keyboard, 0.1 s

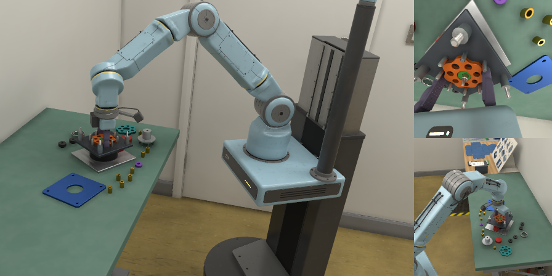R -228 627 1192, 0 100 1, 40 1 -92, 72. Base. Camera 692, 5 44 90, 99 -11 0

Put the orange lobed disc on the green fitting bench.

-
